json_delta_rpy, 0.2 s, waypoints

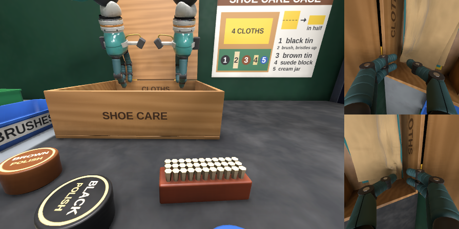R 671 -32 93, 39 0 -92, 92 0 39, 20, tips 0 -19 145, 12 18 147, -12 18 147. L 671 160 95, 40 1 -92, -92 -1 -40, 20, tips 0 19 146, 12 -18 147, -12 -18 147. Base. Head 0 17. Camera 182 0 124, 96 0 -29, 0 -100 0

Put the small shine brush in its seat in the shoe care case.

{"right": {"position": {"x": -3.1, "y": 0.0, "z": 9.9}, "rotation": {"roll": -0.1, "pitch": 0.7, "yaw": 0.0}, "thumb": {"thumb_x": 0.0, "thumb_y": -0.1, "thumb_z": -0.1}, "index": {"index_x": 0.0, "index_y": 0.1, "index_z": -0.1}, "middle": {"middle_x": 0.0, "middle_y": -0.3, "middle_z": -0.1}}, "left": {"position": {"x": -3.1, "y": 0.0, "z": 11.0}, "rotation": {"roll": 0.0, "pitch": 0.5, "yaw": 0.0}, "thumb": {"thumb_x": 0.0, "thumb_y": 0.4, "thumb_z": -0.4}, "index": {"index_x": 0.0, "index_y": 0.2, "index_z": 0.0}, "middle": {"middle_x": 0.0, "middle_y": -1.0, "middle_z": -0.4}}, "base": {"forward": 0.0, "left": -0.3, "turn_left": 0.0}, "head": {"pan": 0.1, "tilt": -0.1}}
